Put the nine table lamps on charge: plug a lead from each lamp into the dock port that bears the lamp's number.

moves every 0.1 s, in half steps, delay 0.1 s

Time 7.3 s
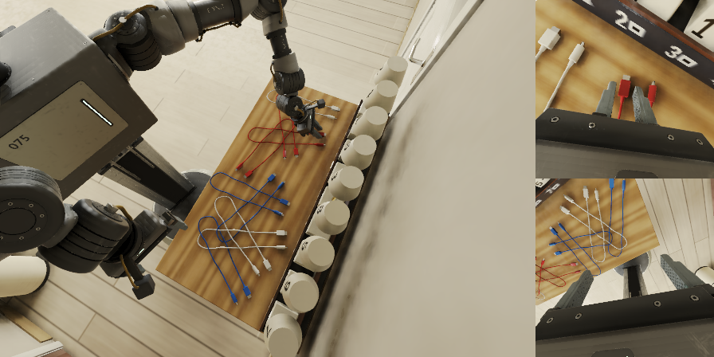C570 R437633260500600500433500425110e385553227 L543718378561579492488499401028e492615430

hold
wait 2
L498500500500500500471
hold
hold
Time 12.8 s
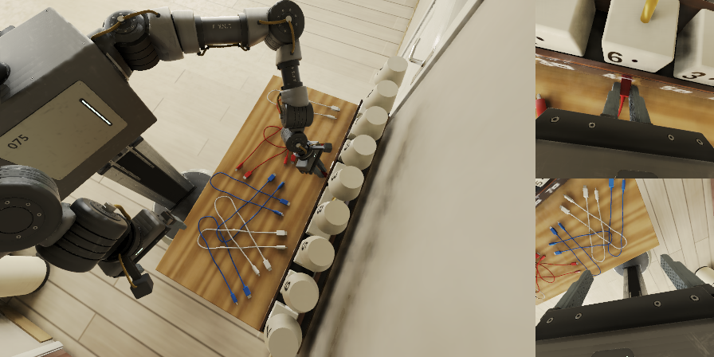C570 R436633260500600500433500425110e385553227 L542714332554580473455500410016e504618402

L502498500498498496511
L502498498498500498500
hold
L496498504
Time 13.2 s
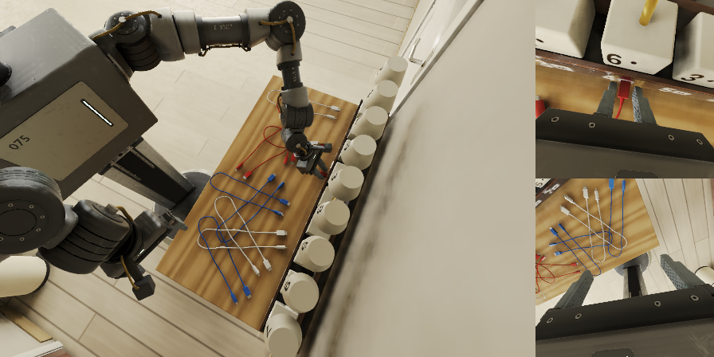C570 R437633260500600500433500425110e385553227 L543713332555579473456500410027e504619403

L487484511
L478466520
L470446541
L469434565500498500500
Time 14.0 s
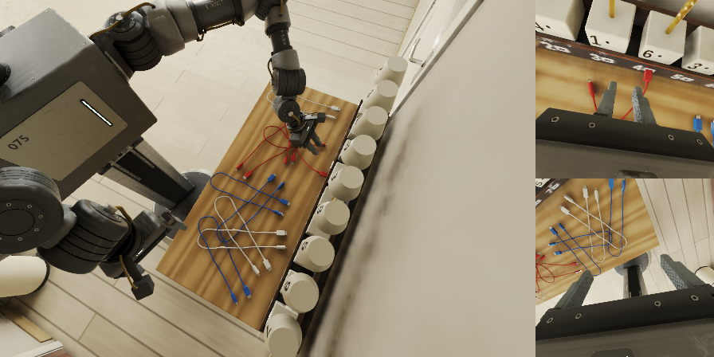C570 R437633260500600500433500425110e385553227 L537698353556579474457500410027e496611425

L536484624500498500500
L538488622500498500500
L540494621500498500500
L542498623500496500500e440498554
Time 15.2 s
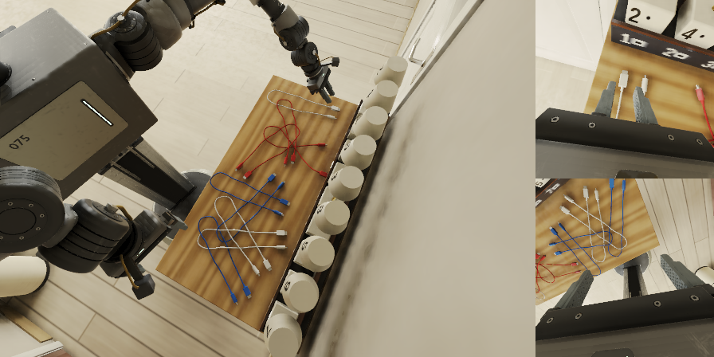C570 R437633260500600500433500425110e385553227 L555707412557579475460500408030e474609452

L498500500
hold
hold
L517512494500498502500
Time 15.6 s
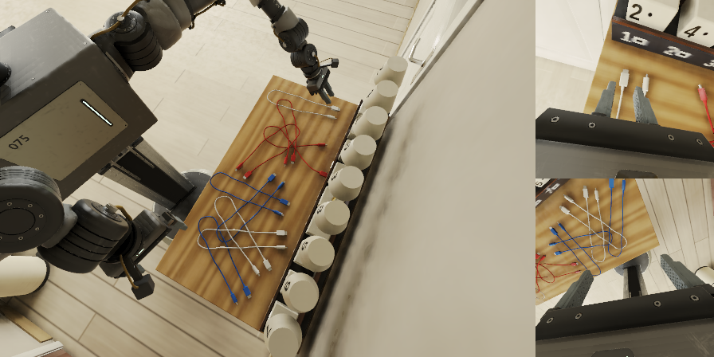C570 R437633260500600500433500425110e385553227 L555707412557578476460500408030e474609451

L531528487500496502500
L532540485
L521542488
L509536495
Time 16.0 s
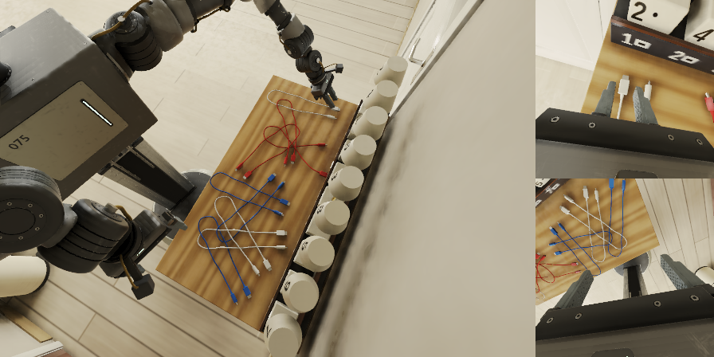C570 R437633260500600500433500425110e385553227 L560713410557579476462500408030e480611445

L502528498
L500518502
L500510500
hold
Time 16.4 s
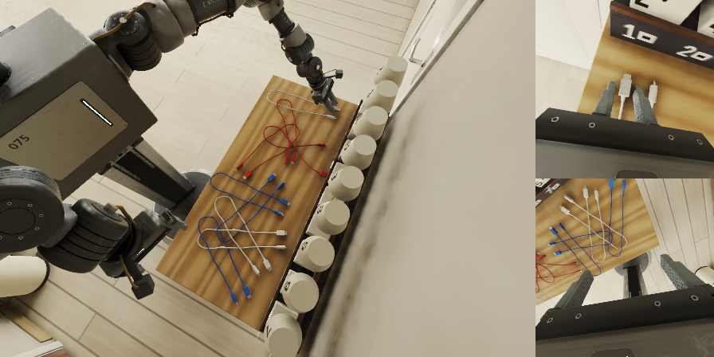C570 R437633260500600500433500425110e385553227 L561718410557579476462500407030e485613440

hold
hold
L500498500500498500470
L500500500
L500500500500500500500
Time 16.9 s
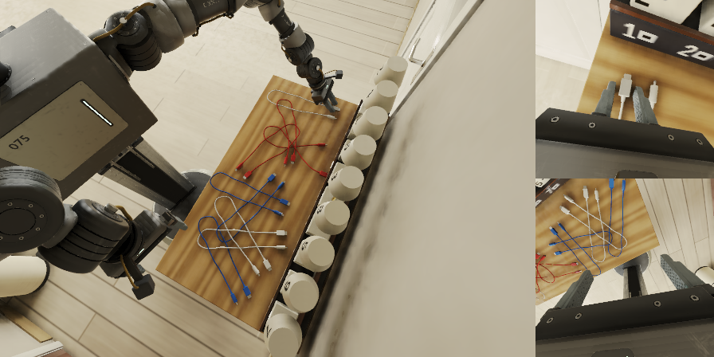C570 R437633260500600500433500425110e385553227 L561718410557579477462500407030e485614440

hold
hold
hold
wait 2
L498476498
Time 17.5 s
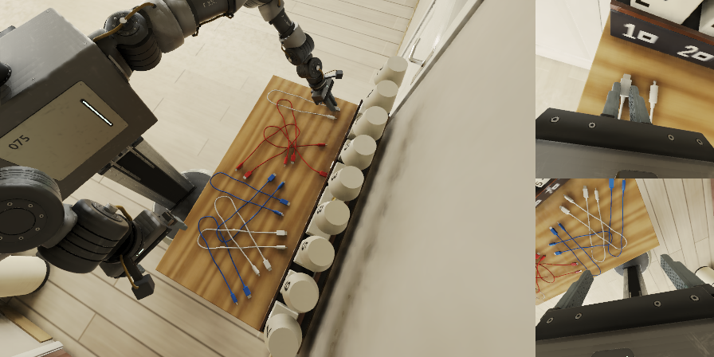C570 R437633260500600500433500425110e385553227 L561718410557579477462500407016e485614440

L497450492
L489422473500502500500
L479412446500504500500
L467434412500506500500
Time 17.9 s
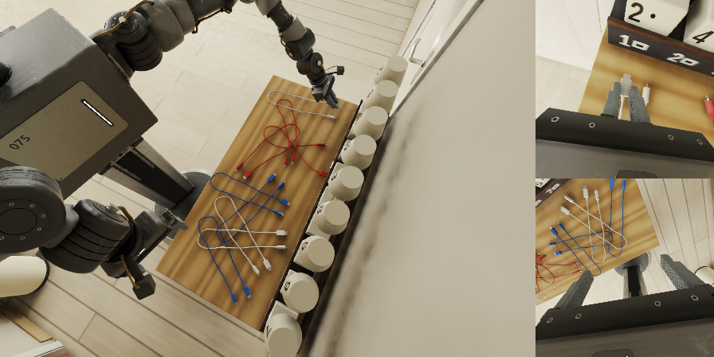C570 R437633260500600500433500425110e385553227 L560710408557579477462500407016e481611445

L463472388500508500500
L483520386500508500500
L510554403500508500500
L525562436
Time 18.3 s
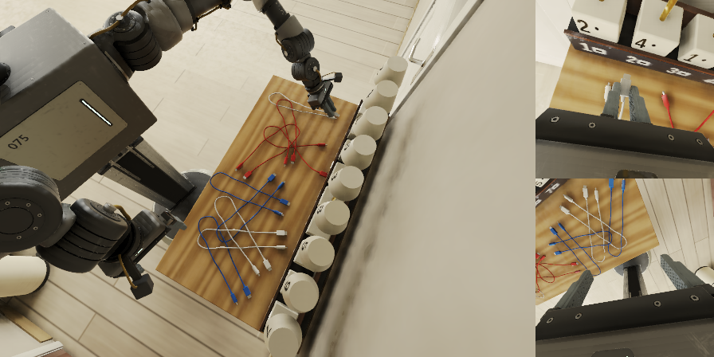C570 R436633260500600500433500425110e385553227 L554703389556579474458500409016e482610444

L526550464
L515528487
L504510496500500500500
hold
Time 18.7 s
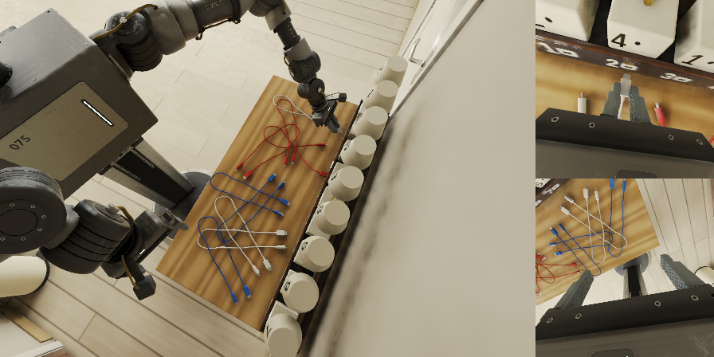C570 R437633260500600500433500425110e385553227 L559714380555579473456500410016e491614433

L500498500
hold
L504500500
L506500499
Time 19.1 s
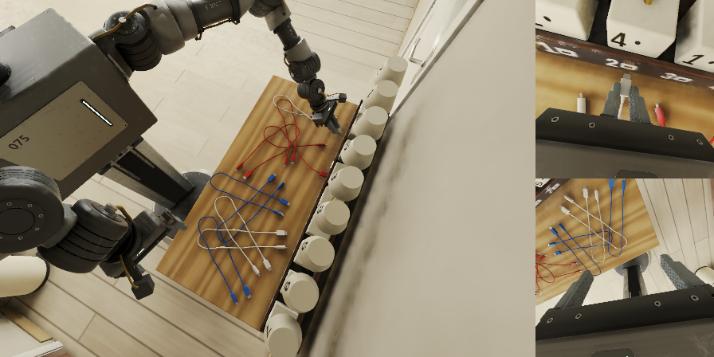C570 R437633260500600500433500425110e385553227 L559714380555579473456500410016e491614432

L508498497
L509498495
L509498493
L509500495
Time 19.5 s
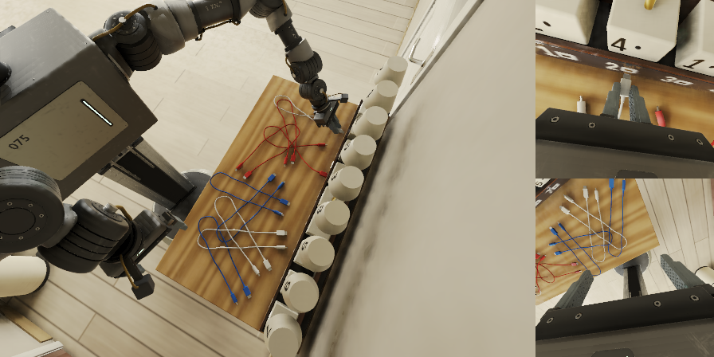C570 R437633260500600500433500425110e385553227 L561713379555579473456500410016e492614431

L511500495
L510500497
L509500495
L511500495
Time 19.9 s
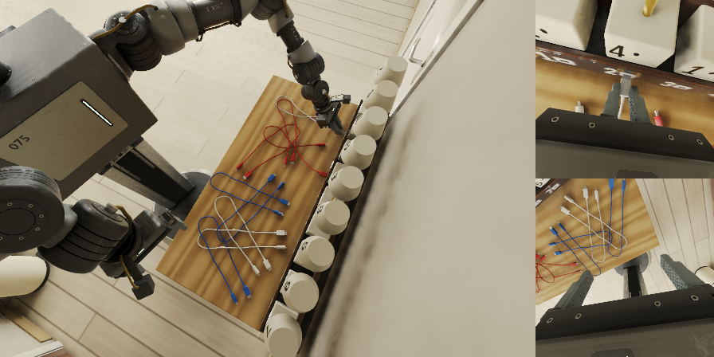C570 R437633260500600500433500425110e385553227 L563713378555579473456500410016e493615430

L513500493
L517500492
L517500492
L519500492
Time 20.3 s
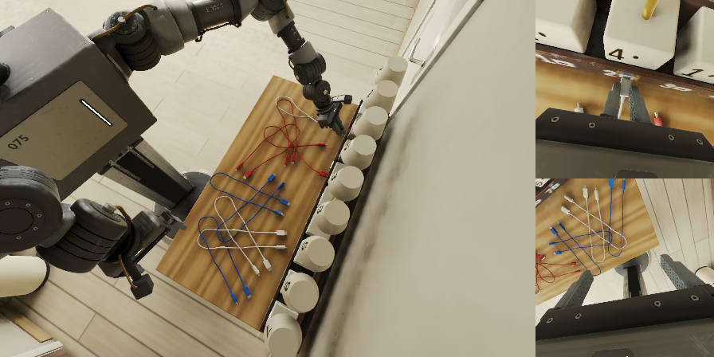C570 R436633260500600500433500425110e385553227 L563713378554580473456500410016e493615429

L517500494
L515500493
hold
hold
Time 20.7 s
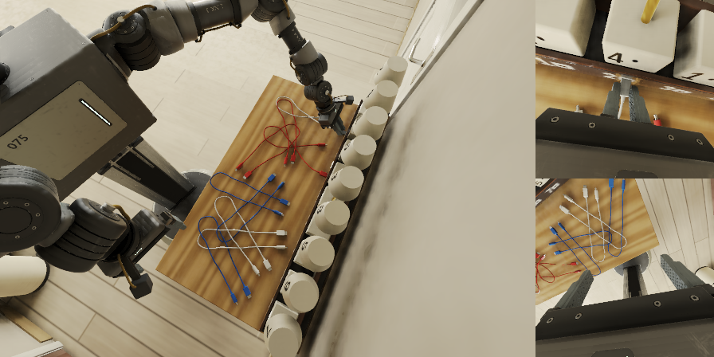C570 R436633260500600500433500425110e385553227 L564713377554580473456500410016e494615428

L508500497
L504498498498500496515
L502498500498500496511
hold
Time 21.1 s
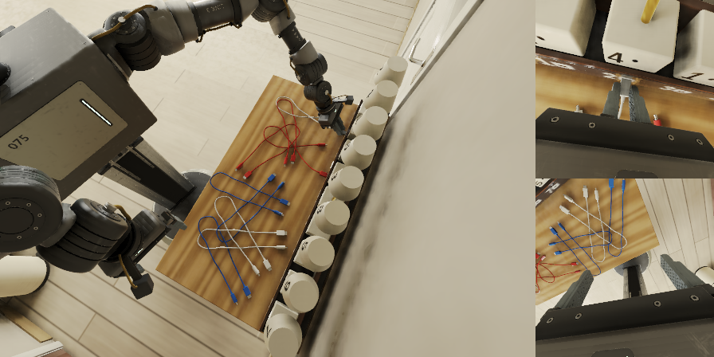C570 R437633260500600500433500425110e385553227 L564713377554579473456500410016e493615428

hold
L496496500500500500500
L485480505
L469462511500504500500
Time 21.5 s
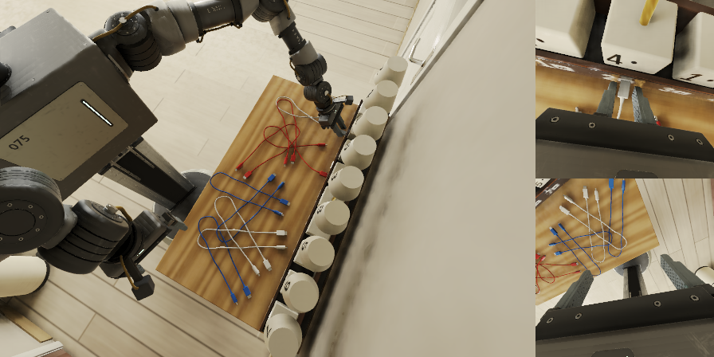C570 R437633260500600500433500425110e385553227 L565713377555579473456500410027e493615428

L445442510500520502500
L425432502502536502500
L415438487502552504500
L412452473504560504503
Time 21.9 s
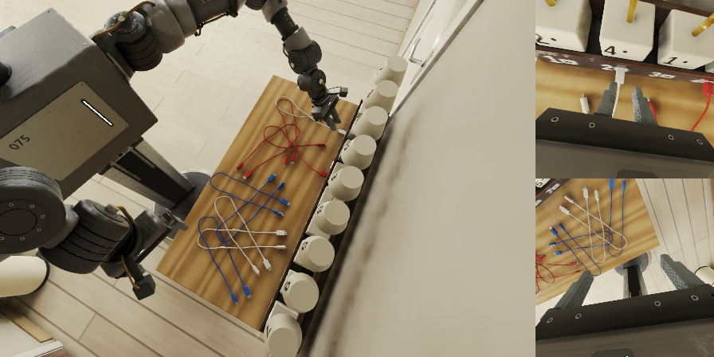C570 R437633260500600500433500425110e385553227 L555703379551579467446500416027e486611440

L416472459504564504500
L420484452504566504500
L421492448504566504500
L421498448504566502500
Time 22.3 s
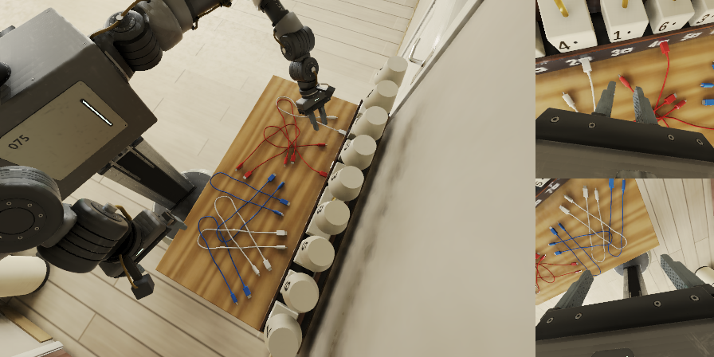C570 R437633260500600500433500425110e385553227 L539696372532581452416500445030e480609446

L425504450506564503500
L430514455506564503500
L442524462506562503500
L452536473504556500500
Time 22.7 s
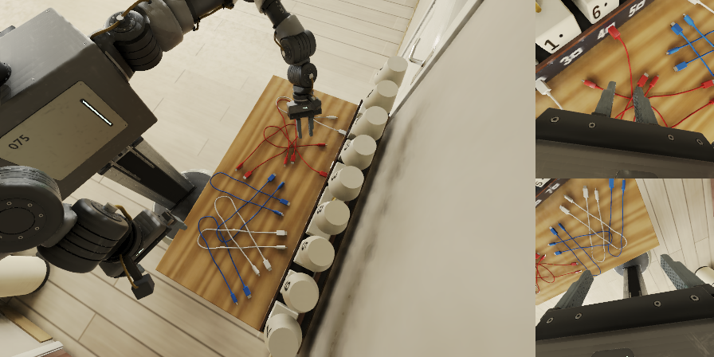C570 R437633260500600500433500425110e385553227 L524697362508584446401501486030e483609442

L467544485502542500500
L481548494502524500500
L492532497e516502480
L496512500
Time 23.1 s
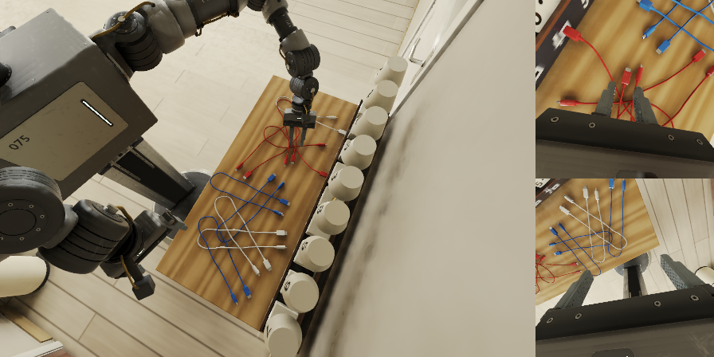C570 R437633260500600500433500425110e385553227 L517705358492585448401500516030e489611435

L500500500500500500500
hold
hold
L496512483500504500500
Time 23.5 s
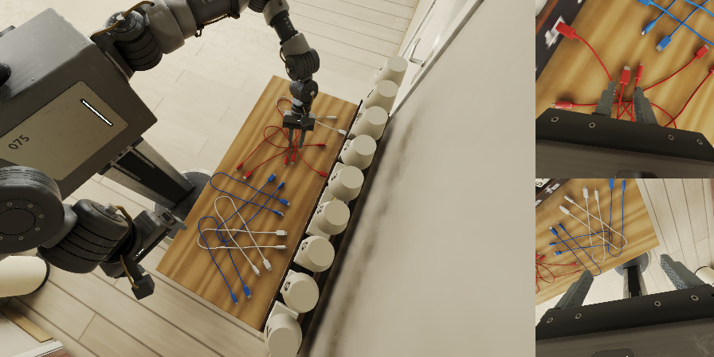C570 R437633260500600500433500425110e385553227 L516707358491585448401500517030e490611434

L491526469500506500500
L491538467
L494542477500502500500
L497536488
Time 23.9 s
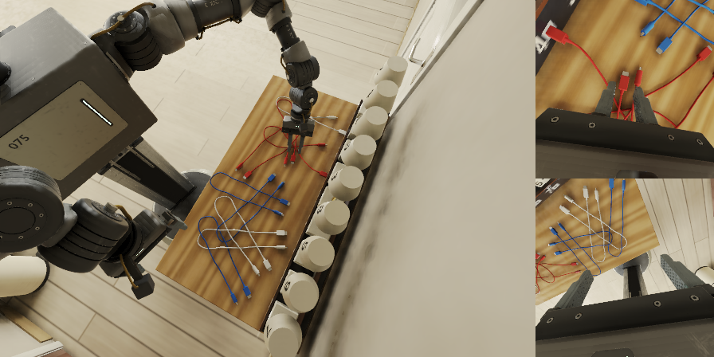C570 R437633260500600500433500425110e385553227 L515711354489585448402500520030e493613430

L498528496
L500518500
L500510500
hold
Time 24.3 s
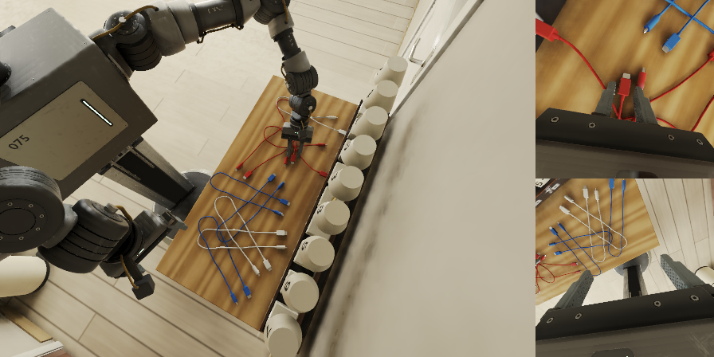C570 R437633260500600500433500425110e385553227 L515717352489585448402500520030e495615426

hold
L500500500500500500470
hold
hold
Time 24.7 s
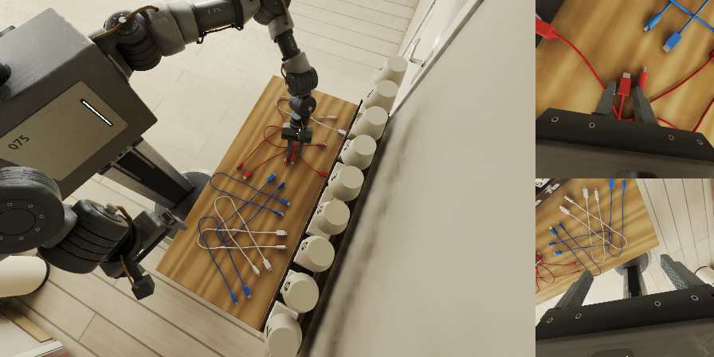C570 R437633260500600500433500425110e385553227 L515718352489585448402500520030e495615426

hold
hold
hold
hold
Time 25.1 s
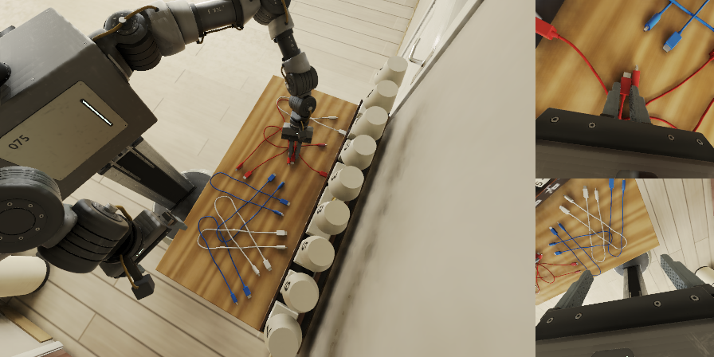C570 R437633260500600500433500425110e385553227 L515718352489585448402500520016e495615426

hold
L500480500
L504456502500496500500
L517426514500484500500
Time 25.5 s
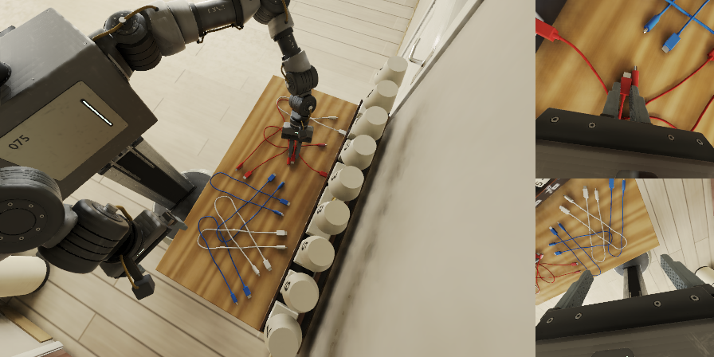C570 R437633260500600500433500425110e385553227 L515716352489585448402500520016e495615426

L529412529498470500500
L545420551496456500500
L559440568494446499500
L574460584494440499500
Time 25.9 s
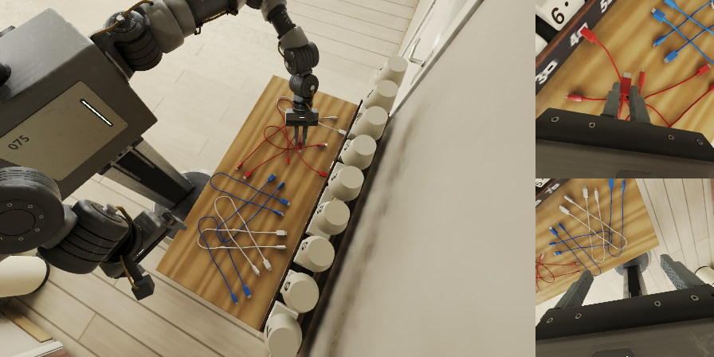C570 R437633260500600500433500425110e385553227 L522700360502584446400500497016e488610437

L583474593496440500500
L590486602496440500500
L592494604496440498500
L592502604496440496500
